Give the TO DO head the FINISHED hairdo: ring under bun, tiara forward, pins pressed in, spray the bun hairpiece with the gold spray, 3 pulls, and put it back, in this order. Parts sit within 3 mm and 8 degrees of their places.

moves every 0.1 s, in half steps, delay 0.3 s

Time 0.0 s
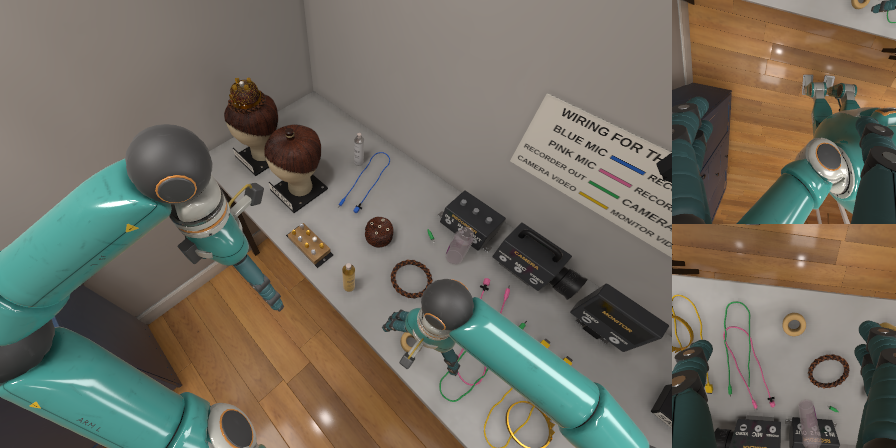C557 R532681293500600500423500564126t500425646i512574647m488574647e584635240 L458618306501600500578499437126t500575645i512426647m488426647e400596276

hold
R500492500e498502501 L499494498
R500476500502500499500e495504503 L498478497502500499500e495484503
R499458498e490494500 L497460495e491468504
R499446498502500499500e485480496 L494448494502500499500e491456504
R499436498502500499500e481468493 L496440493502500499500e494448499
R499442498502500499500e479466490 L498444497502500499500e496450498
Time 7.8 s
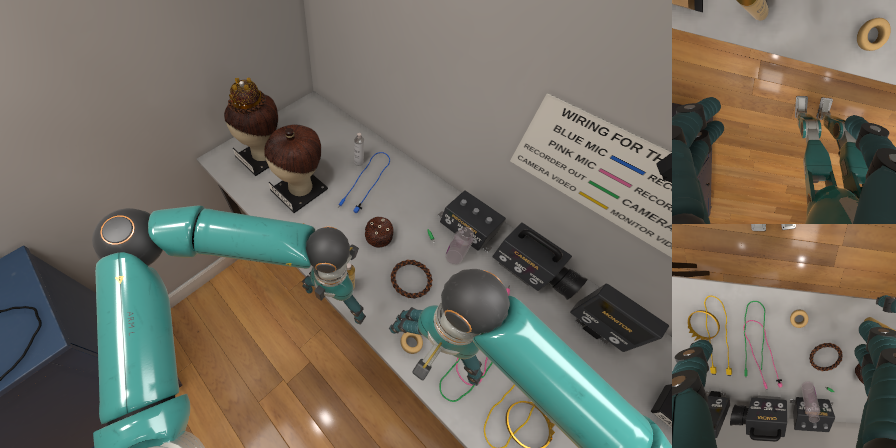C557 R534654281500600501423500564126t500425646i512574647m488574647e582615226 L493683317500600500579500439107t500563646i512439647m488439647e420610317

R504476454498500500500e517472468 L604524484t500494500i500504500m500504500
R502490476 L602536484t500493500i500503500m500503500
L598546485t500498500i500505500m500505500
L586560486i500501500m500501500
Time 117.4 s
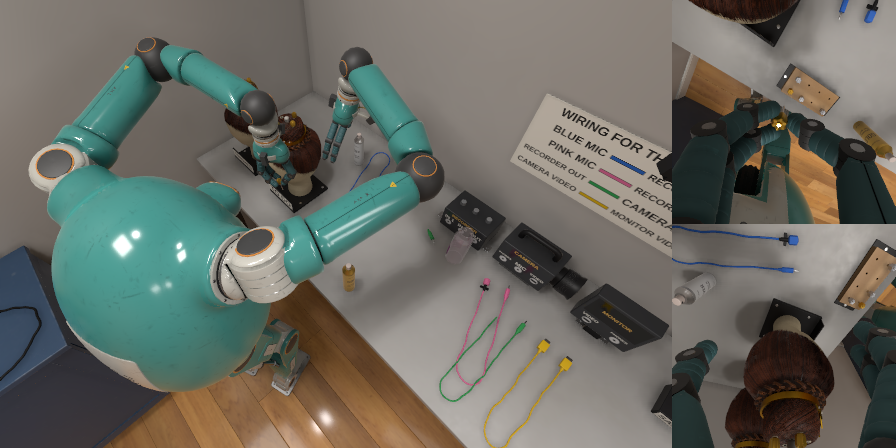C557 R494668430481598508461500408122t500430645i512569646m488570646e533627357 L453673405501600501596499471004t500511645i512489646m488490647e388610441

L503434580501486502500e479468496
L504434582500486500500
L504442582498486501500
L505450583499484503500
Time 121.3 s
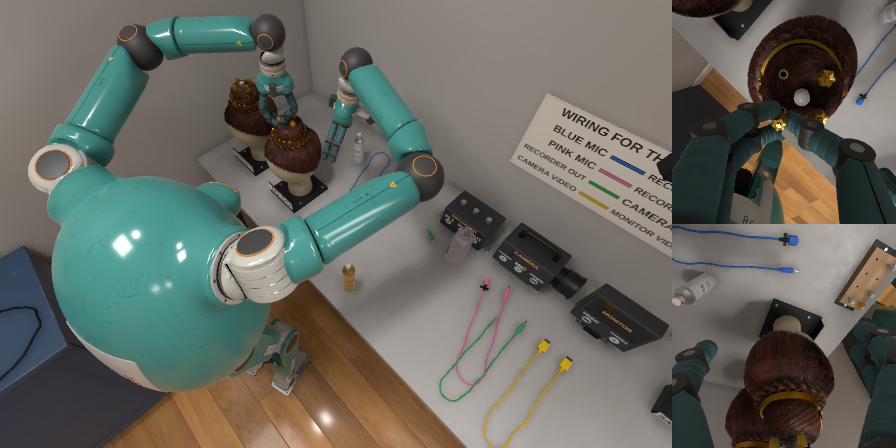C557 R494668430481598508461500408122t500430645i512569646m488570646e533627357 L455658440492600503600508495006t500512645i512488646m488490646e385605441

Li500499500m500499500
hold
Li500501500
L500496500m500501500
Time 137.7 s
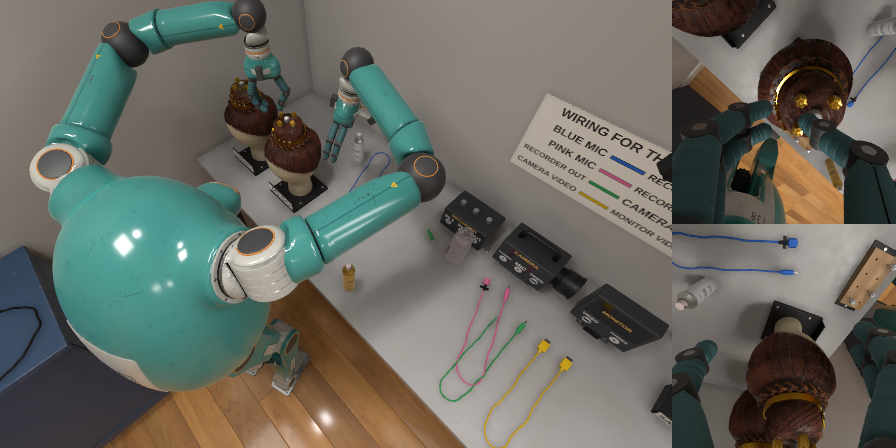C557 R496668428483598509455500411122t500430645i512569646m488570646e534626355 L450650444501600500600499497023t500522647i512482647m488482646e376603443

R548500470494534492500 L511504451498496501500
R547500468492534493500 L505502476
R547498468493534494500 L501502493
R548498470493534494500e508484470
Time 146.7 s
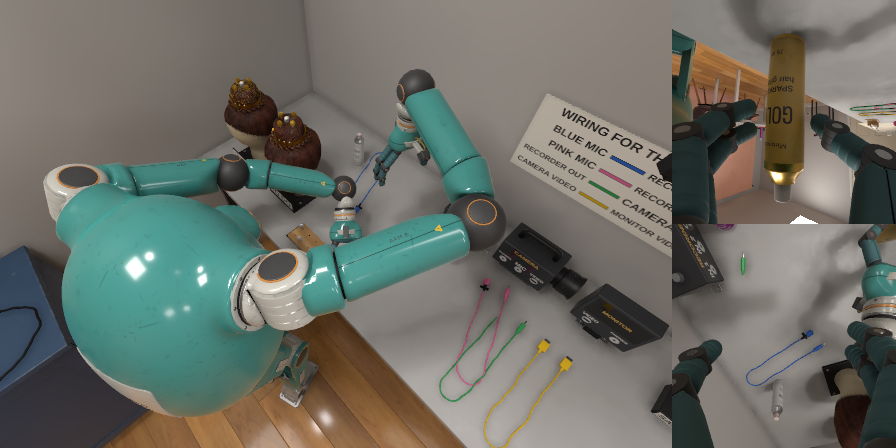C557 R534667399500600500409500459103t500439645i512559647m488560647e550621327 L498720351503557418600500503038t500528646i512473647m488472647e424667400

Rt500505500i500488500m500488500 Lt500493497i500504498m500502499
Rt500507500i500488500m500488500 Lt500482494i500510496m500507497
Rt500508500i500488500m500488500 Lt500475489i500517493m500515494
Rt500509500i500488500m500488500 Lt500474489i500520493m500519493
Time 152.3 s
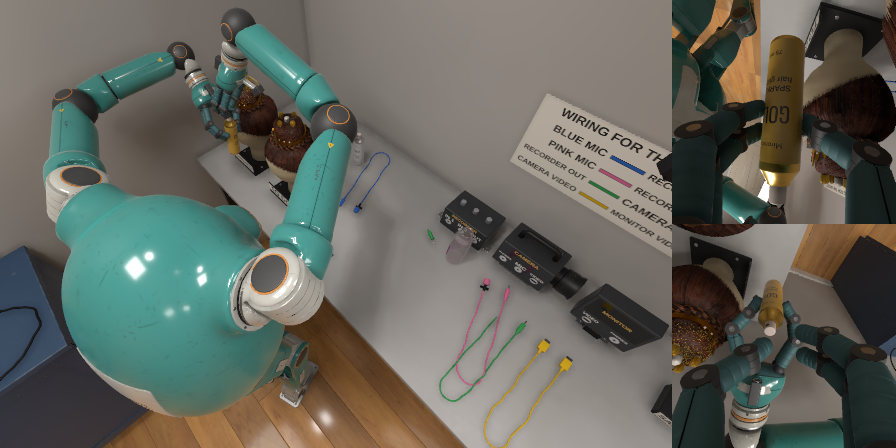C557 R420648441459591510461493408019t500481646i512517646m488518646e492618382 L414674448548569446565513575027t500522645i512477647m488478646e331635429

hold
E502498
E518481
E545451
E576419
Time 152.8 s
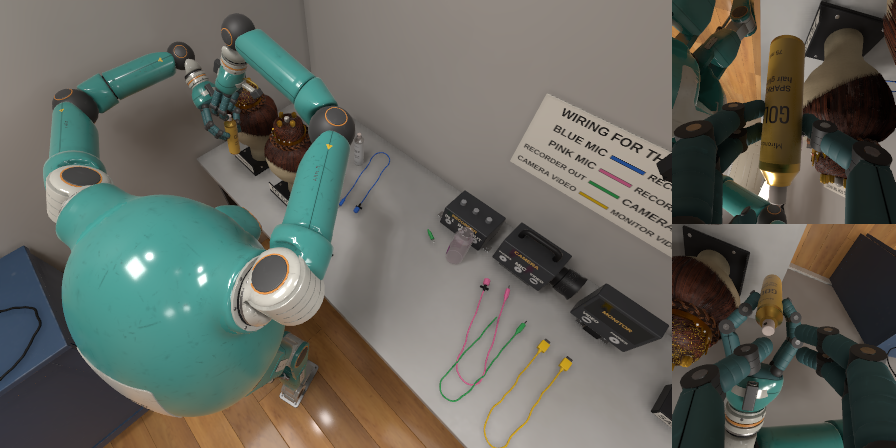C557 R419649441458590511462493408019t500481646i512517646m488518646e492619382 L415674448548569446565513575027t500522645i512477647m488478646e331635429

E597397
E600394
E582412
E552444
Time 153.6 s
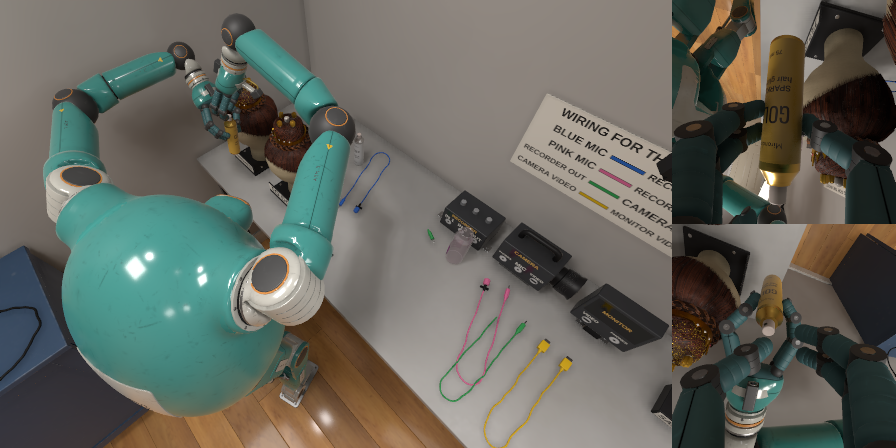C557 R419649441458590511461493408019t500481646i512517646m488518646e492619382 L415674448548569446565513575027t500522645i512477647m488478646e331635429

hold
hold
R492506500499500496500
R483514499496500493500
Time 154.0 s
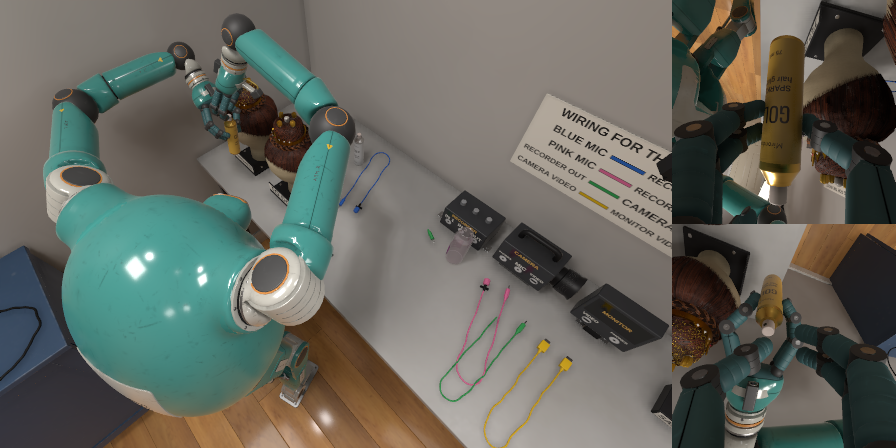C557 R419649441458590511461493408019t500481646i512517646m488518646e492619382 L415674448548569446565513575027t500522645i512477647m488478646e331635429

R481520500
R487522500499500496500
R496524499
R497524497
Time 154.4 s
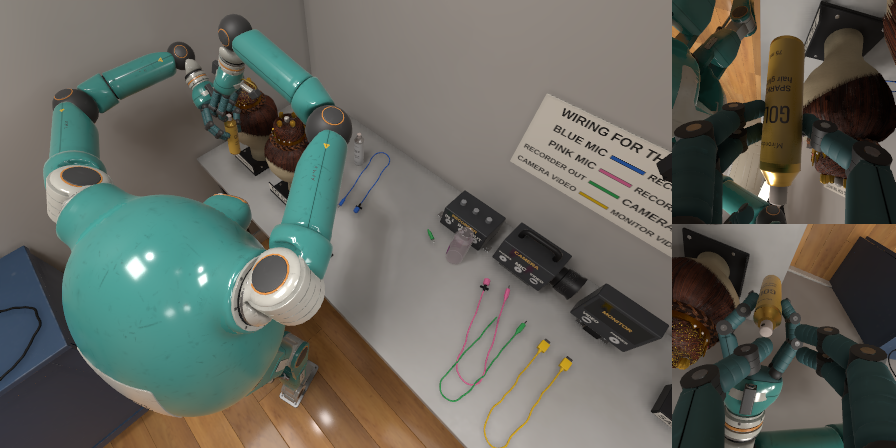C557 R417651441461592509461493408019t500481646i512517646m488518646e489619383 L415674448548569446565513575027t500522645i512477647m488478646e331635429

R498522499
R498522499
Rt500498501
Rt500497501
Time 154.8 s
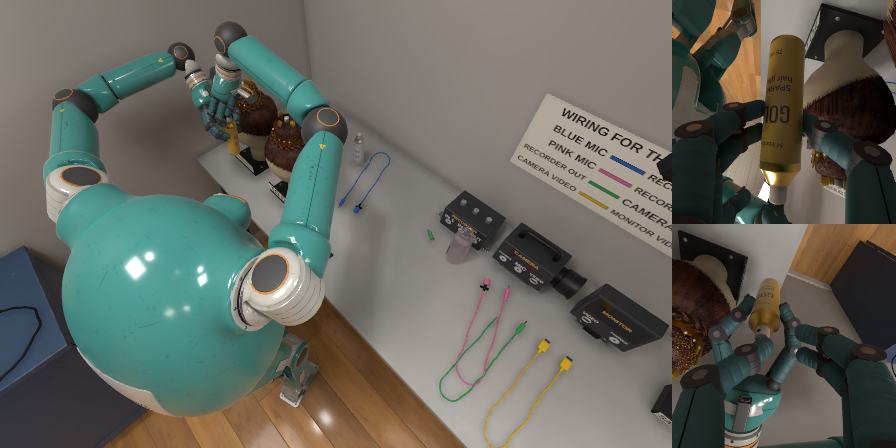C557 R416655441462592509461493408018t500482645i512517646m488518646e489621384 L414675448548570446565513574027t500522645i512477647m488478646e331635429

R497512497
Rt500496502
R498510499t500496502
R499502498t500496502
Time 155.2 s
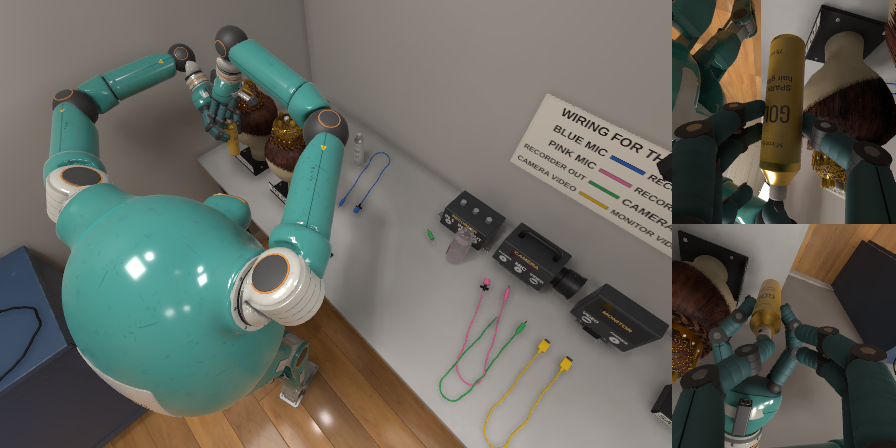C557 R416656441462592510461494408018t500483644i512517646m488518646e489621384 L414675448547570446565513574027t500522645i512477647m488478646e331635429

R499492498t500495502
R502486499t500495502
R502484499t500496502
R502490499
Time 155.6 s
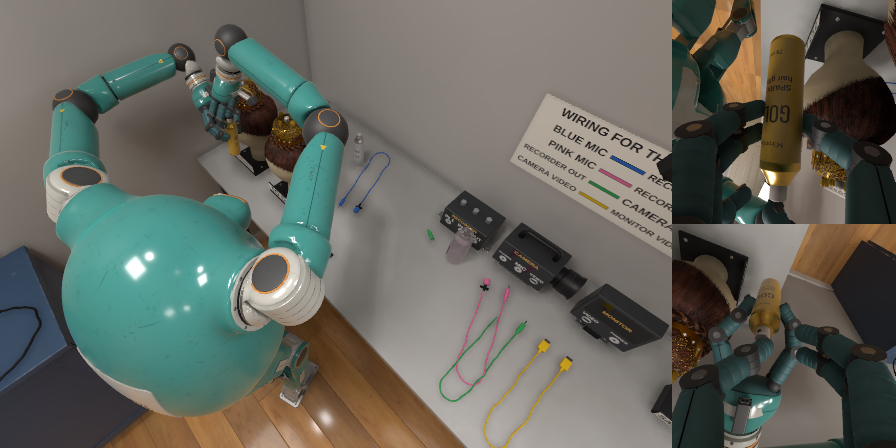C557 R416654441462592510461494408019t500481645i512517646m488518646e489620383 L415675448548569446565513575027t500522645i512477647m488478646e331635429

R500496500t500501500
R498508501t500503499
R498516499
R498518499
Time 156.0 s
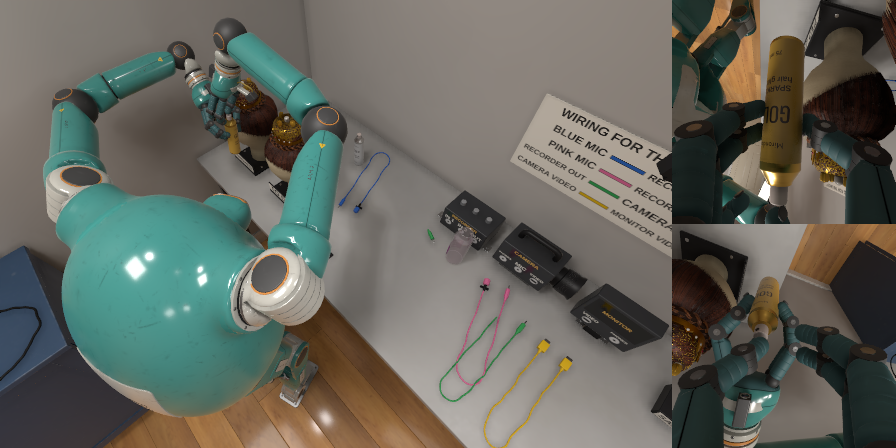C557 R416652441462592509461493408023t500478647i512517646m488518646e488619383 L415674448548569446565513575027t500522645i512477647m488478646e331635429

R498520499 L501498502
R498522499
R497522497t500501500
R497518497
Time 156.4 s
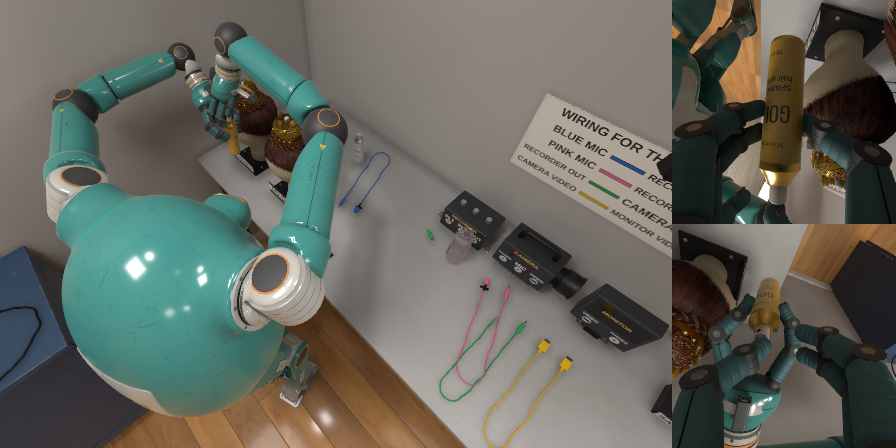C557 R416655441462592510461494408020t500481645i512517646m488518646e489621384 L414675448548569446565513574027t500522645i512477647m488478646e331635429

hold
hold
R497502497t500499501
R499492498
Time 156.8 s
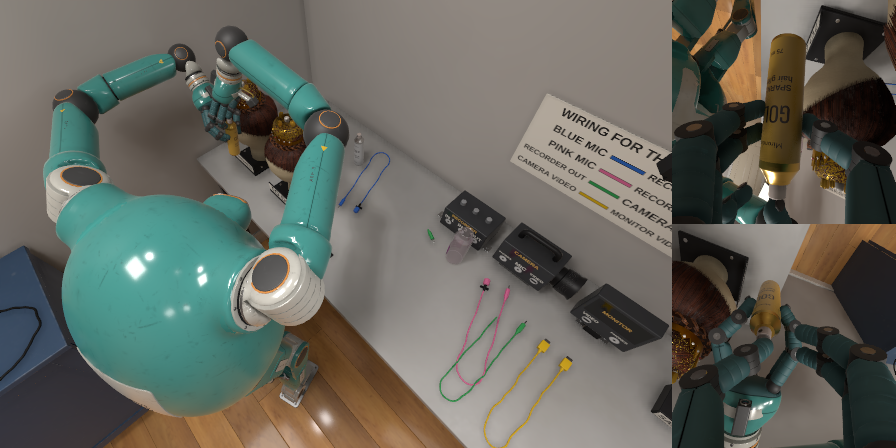C557 R416656441462592510461494408019t500482645i512517646m488518646e489622384 L414676448547570446566513574027t500522645i512477647m488478646e331635429

R499484498e498484499
R499482498t500499501 Le500490500
R502488499
hold
R500508500
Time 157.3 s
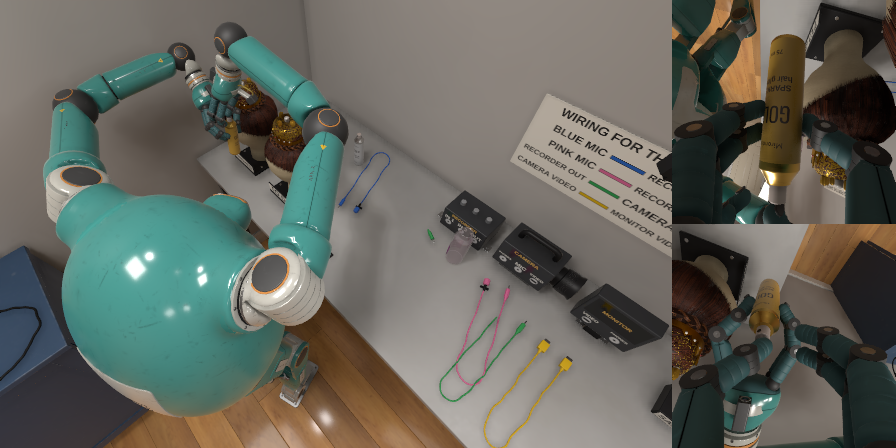C557 R416654441462592509461493408020t500481645i512517646m488518646e488619383 L415674448548569446566512575027t500522645i512477647m488478646e331634429

R498516501
R496518499
R496518499
R498522499
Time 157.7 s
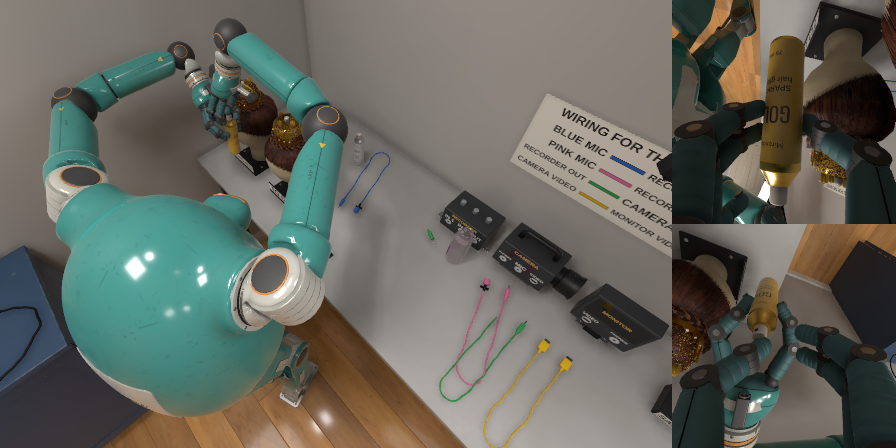C557 R416654441462592509461493408020t500480646i512517646m488518646e489620383 L415674448548569446565513575027t500522645i512477647m488478646e331634429

R497524497
Rt500499500
hold
Rt500498501
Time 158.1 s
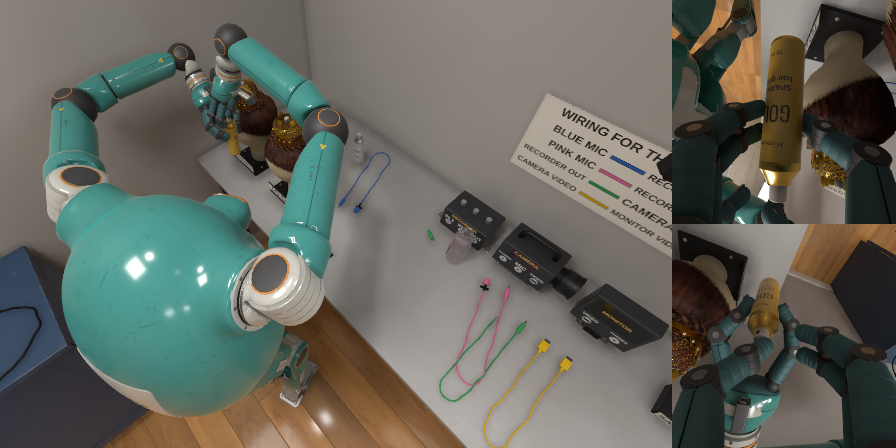C557 R416656441462592510461494408019t500482645i512517646m488518646e489621383 L414675448548570446565513574027t500522645i512477647m488478646e331634429

hold
R498510499t500497502
R499490498
R504468499t500496502 L503488497
R508448500t500497502 L512492478499502498500
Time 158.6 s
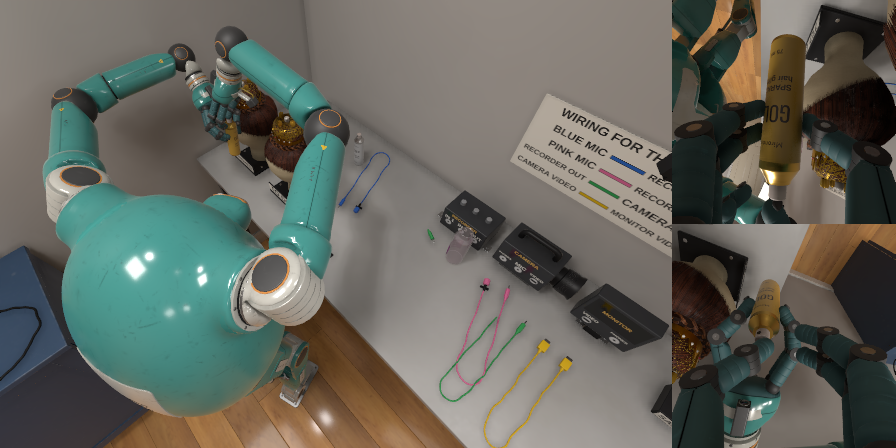C557 R416656441462592510461494408018t500483644i512517646m488518646e489621383 L414675448547570446566513574027t500522645i512477647m488478646e331634429

R517438495498504499500t500499500 L521502452500508500500
R545448478498512494500t500501499 L530506428499512498500
R577468464497518490500t500502499e570474476 L538506411499514498500
R595486454497520490500 L543506401499514498500
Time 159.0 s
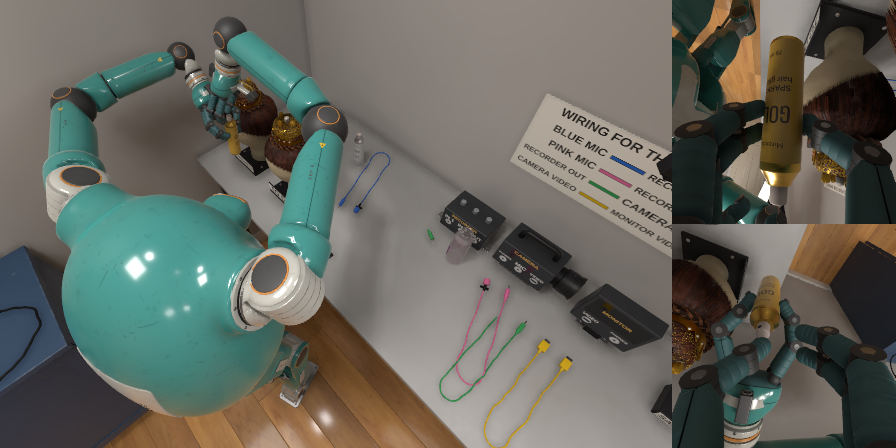C557 R417648441462592509461493408022t500479646i512517646m488518646e488616383 L416674445548569445567512574027t500522645i512477647m488478646e331634429

R597496449497520490500 L545502401499516496500
R597504449495518489500 L545504401499516496500
R596508452493518490500 L543504401499516496500
R596508452493518492500e575500452 L545504402499514496500
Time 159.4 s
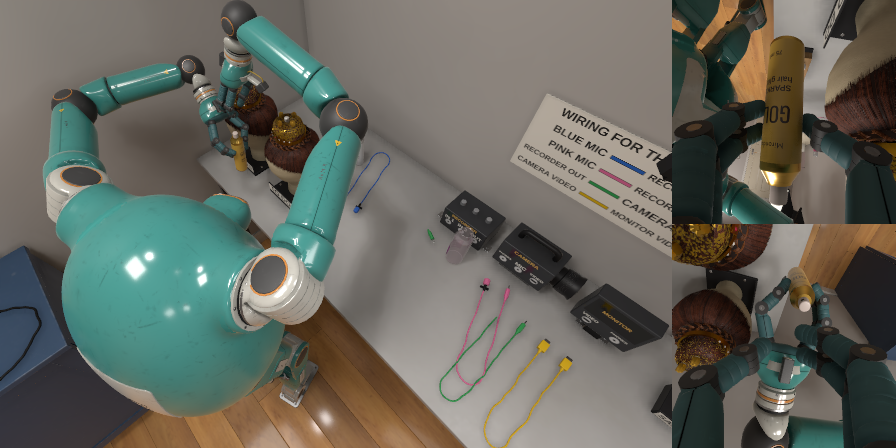C557 R434642433470594512449495414020t500481645i512517646m488518646e506613377 L424675425543568441574511566027t500522645i512477647m488478646e332636429

R598508451495518491500e573498446 L550504405499514496500
R597508449495518491500e568500443 L555504408499516498500
R598508451493518492500e564502443 L561504412499516498500
R596508452493518492500e559500440 L568502416499516496500
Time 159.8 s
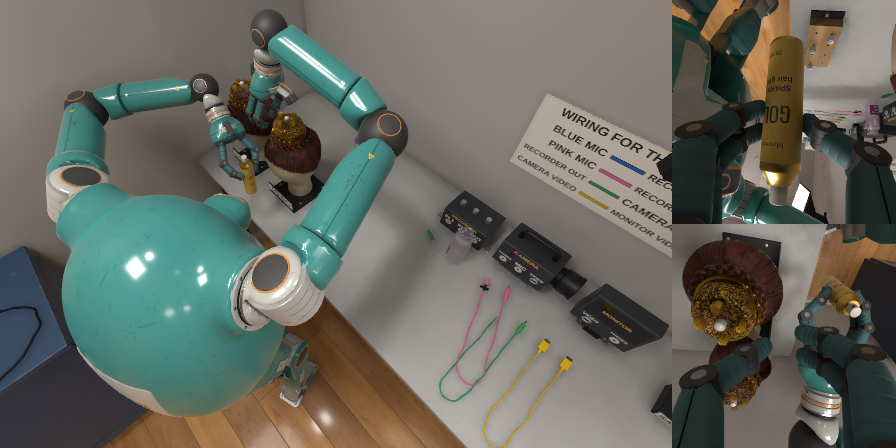C557 R455644422478597512437496422020t500481645i512517646m488518646e522613366 L434676404538567436581509557027t500522645i512477647m488478646e340639432

R596508452493518492500 L574504421499516496500
R596506452493518492500 L580502427499516496500
R598508451493518492500 L586502434499516496500
R598508451491518492500 L590502439499514496500
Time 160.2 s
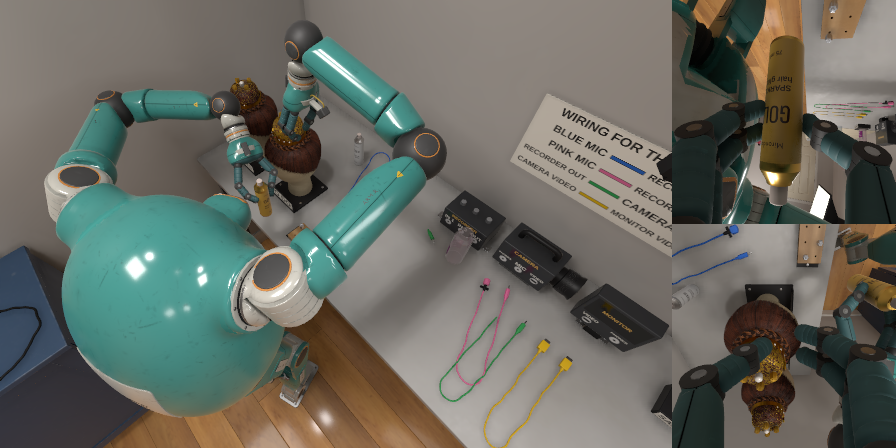C557 R476646412485598511427497432020t500481645i512517646m488518646e536614353 L448677385531566431588508547027t500522645i512477647m488478646e359643436

R598508451491518492500 L593504442497514497500
R596508452491518492500e532494427 L594504444497514497500
R596508452492518494500 L593508442499516496500
R594506452492518494500 L592516445499516496500
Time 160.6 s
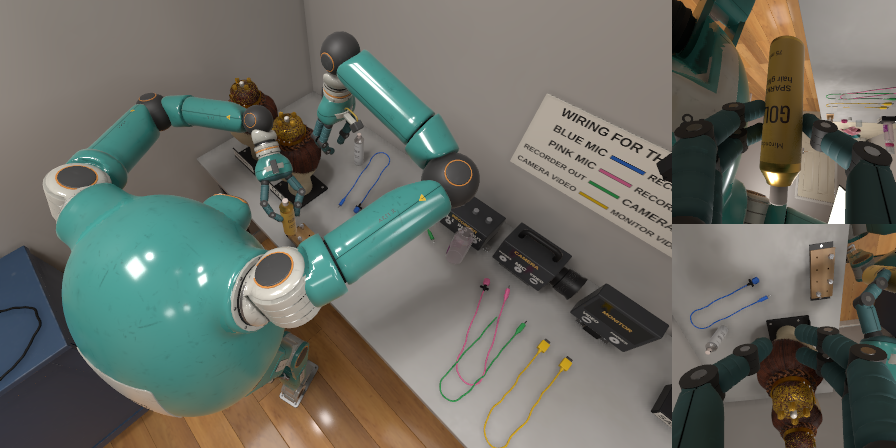C557 R497647401492599508418498442020t500481645i512517646m488518646e545614338 L467677371524564427593506536027t500522645i512477647m488478646e384646434

R590506454492516494500 L587532448499518496500
R574506463494514494500 L576554454496518495500
R553504475496510495500 L562574462496518495500
R528502487 L543592476499518496500
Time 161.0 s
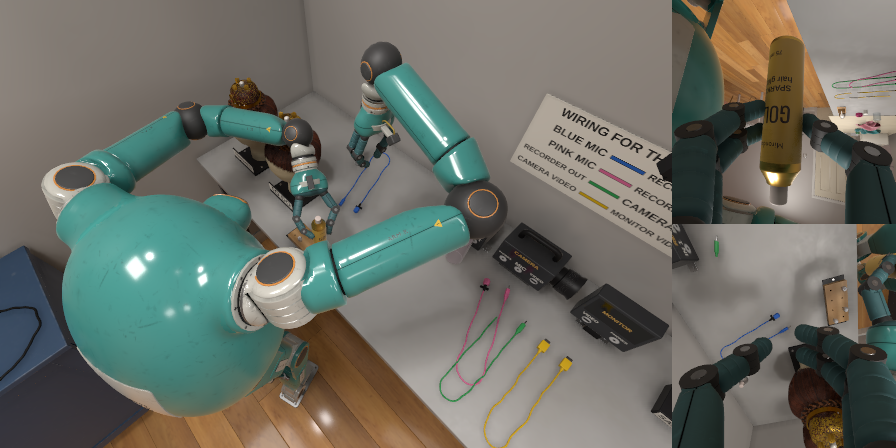C557 R518649391497600503411499454020t500481645i512517646m488518646e550614323 L486680359516563424597505524027t500522645i512477647m488478646e408649424

L526602488499516496500
L513600496497512497500
L504588499499510498500
L502570499
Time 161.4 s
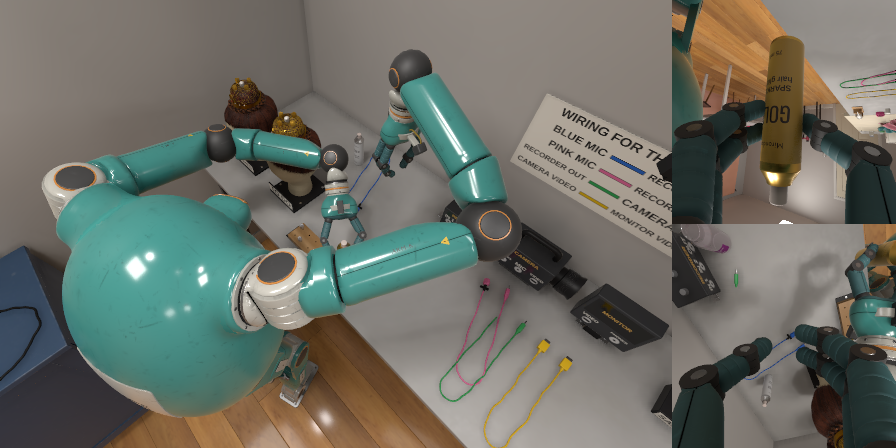C557 R528650386500600500409500459020t500481645i512517646m488518646e551614318 L498697351506561421600503509027t500522645i512477647m488478646e421658409

L500554500
L501530502
L501508502500500500500
hold
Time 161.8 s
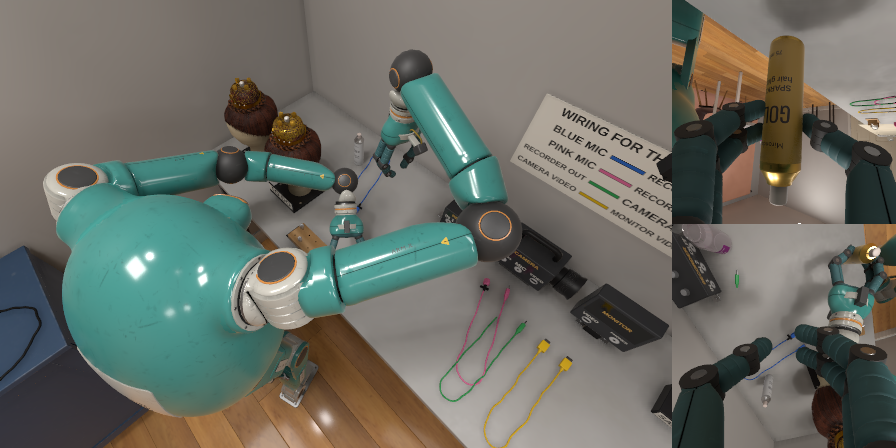C557 R527650386500600500409500459020t500481645i512517646m488518646e551614318 L498715351502560420600502503027t500522645i512477647m488478646e424665402

L500498500
L500500500
L501506502
L501512502
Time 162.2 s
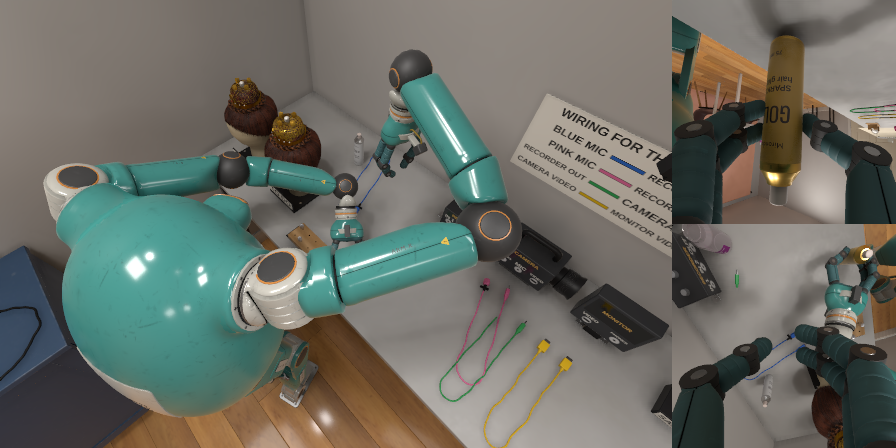C557 R527650386500600500409500459020t500481645i512517646m488518646e551614318 L498717351502560420600502503027t500522645i512477647m488478646e425665401

L500514500498500501500
L500514500
L500508500
hold
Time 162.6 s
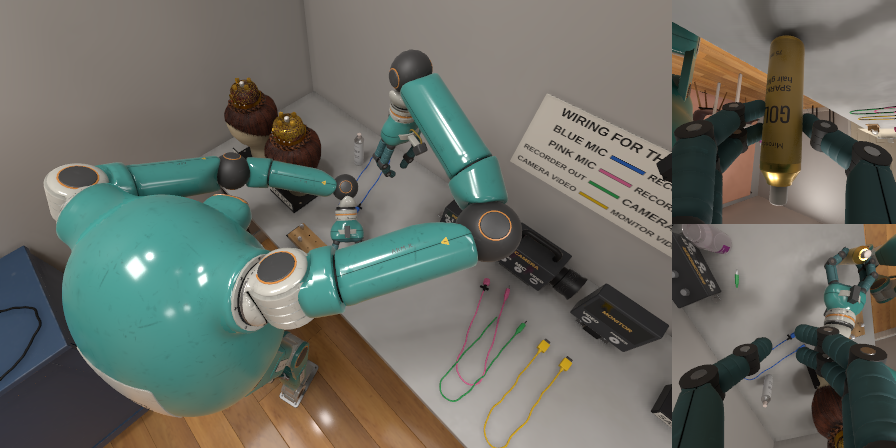C557 R527650386500600500409500459020t500481645i512517646m488518646e551614318 L499719351502560420600502503027t500522645i512477647m488478646e425666400

hold
Rt500495500i500505500m500504500 L501502502500500500500t500482493i500517494m500515495
Rt500488500i500513500m500512500 Lt500494499i500506499m500505499
Lt500501500i500499500m500499500
Rt500492500 Lt500502500i500498500m500498500
Lt500503500i500497500m500497500
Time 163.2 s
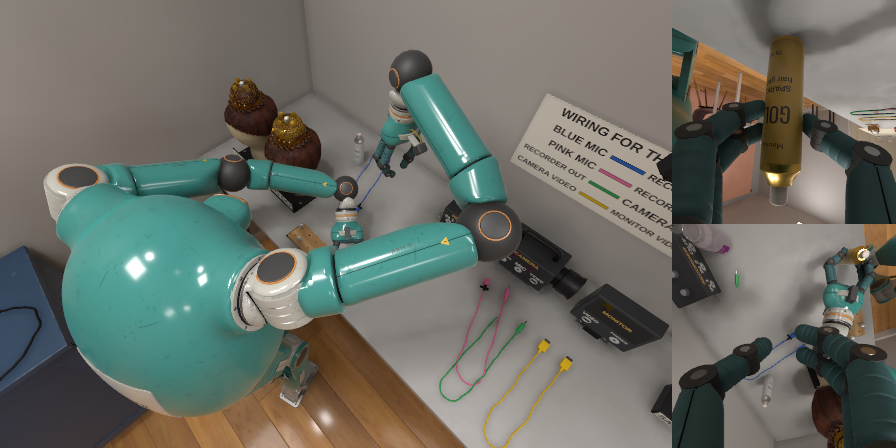C557 R527650386500600500409500459024t500479645i512519646m488520646e551614318 L499720351502559420600502503027t500522645i512477647m488478646e425666399

Lt500503500i500496500m500496500
Lt500513500i500489500m500488500
hold
Lt500509499m500492500
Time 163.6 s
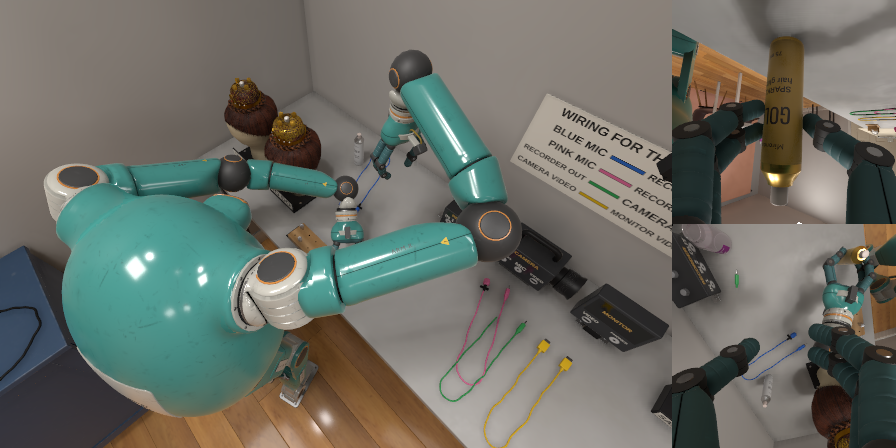C557 R527650386500600500409500459044t500469645i512530646m488530646e551614318 L499720351502560420600502503033t500525646i512475647m488475646e425667399

hold
hold
hold
L499498502
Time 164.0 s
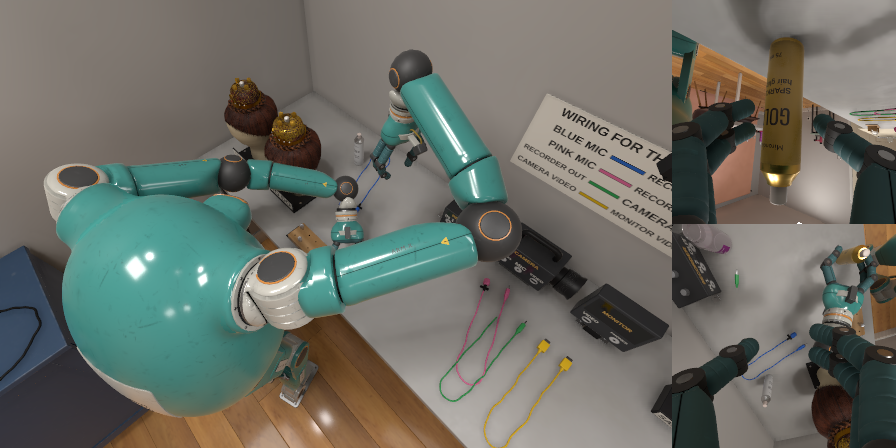C557 R527650386500600500409500459044t500469645i512530646m488530646e551614318 L499720351502560420600502503055t500537646i512465647m488465646e425667399

L500490515
L501478529
L499468538
L498462540
L498452540
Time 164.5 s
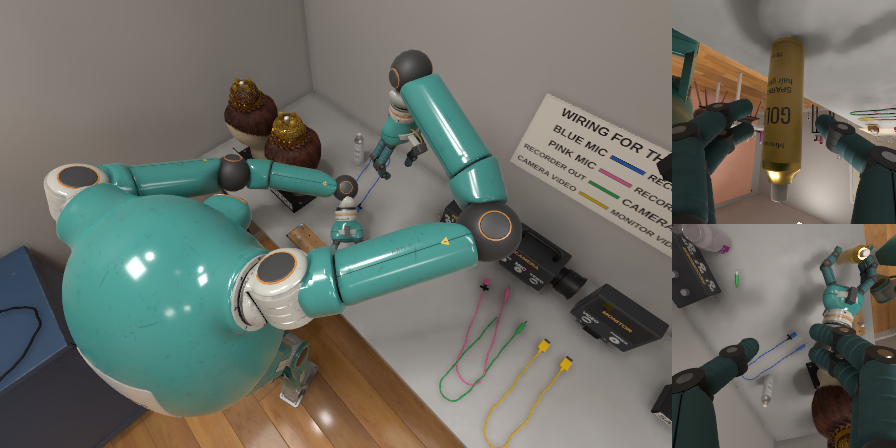C557 R527650386500600500409500459044t500469645i512530646m488530646e551614318 L499719353501560420600502503056t500537645i512464647m488465646e425665401

L500442540
L499432538
L498430534
L500440527
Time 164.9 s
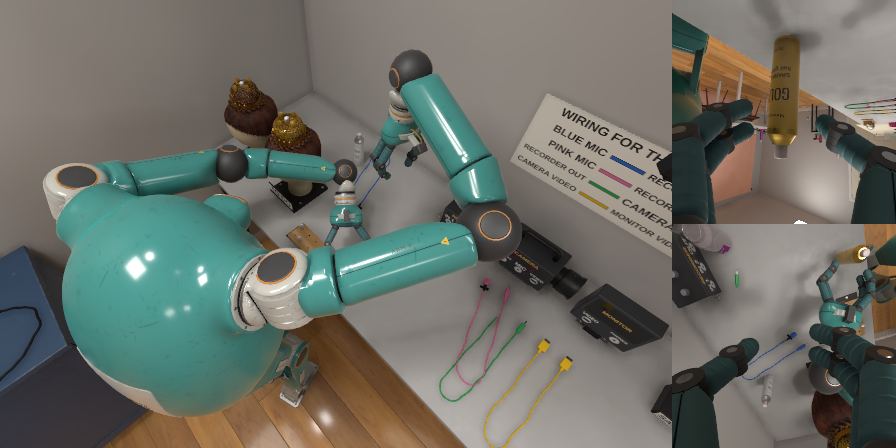C557 R527650386500600500409500459044t500469645i512530646m488530646e551614318 L498710362502560420600502503056t500537645i512464647m488465646e424660406

L500456519
L500478508
L499494502
hold
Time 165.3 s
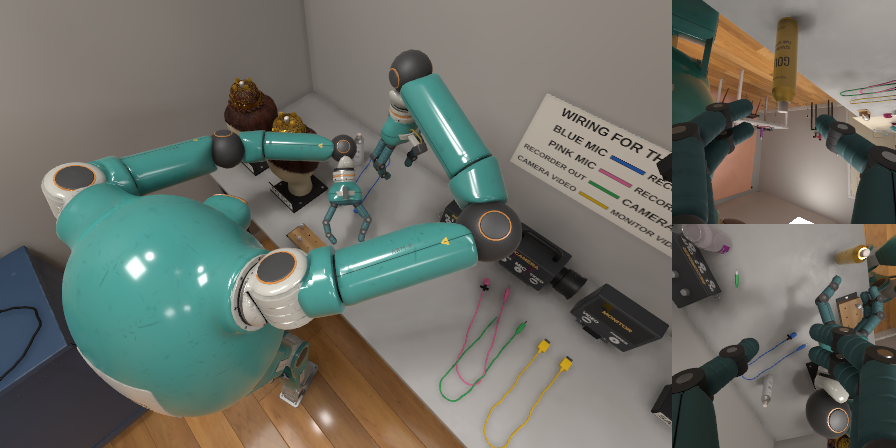C557 R527650386500600500409500459044t500469645i512530646m488530646e551614318 L498696369502560420600502503056t500537645i512464647m488465646e423653410

R500500500
hold
hold
hold
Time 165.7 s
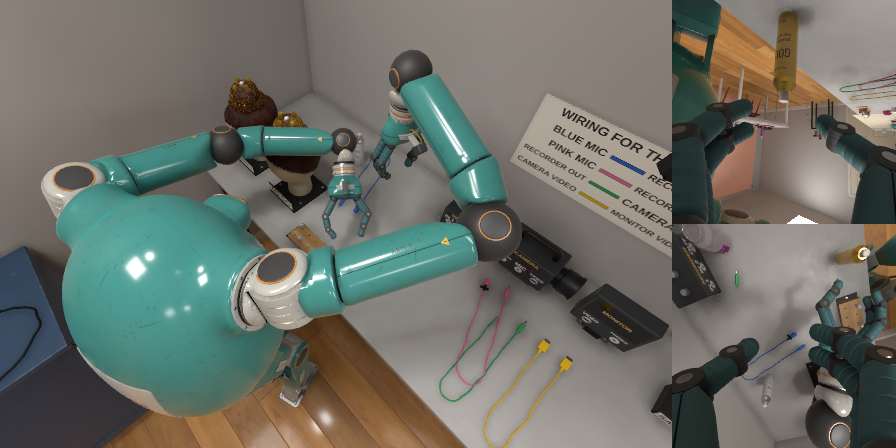C557 R527650386500600500409500459044t500469645i512530646m488530646e551614318 L498694369502559420600502503056t500537645i512464647m488465646e423652411

hold
hold
hold
hold
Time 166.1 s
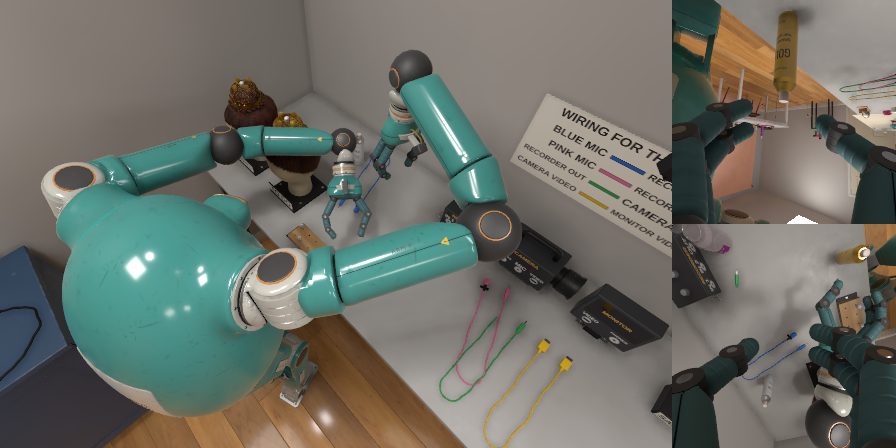C557 R527650386500600500409500459044t500469645i512530646m488530646e551614318 L498694369502559420600502503056t500537645i512464647m488465646e423652410

hold
hold
hold
hold
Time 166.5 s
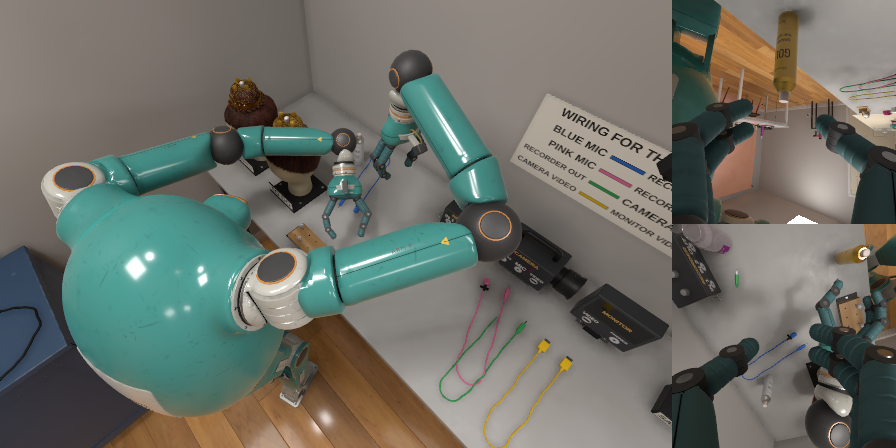C557 R527650386500600500409500459044t500469645i512530646m488530646e551614318 L498694369502559420600502503056t500537645i512464647m488465646e423652410

done
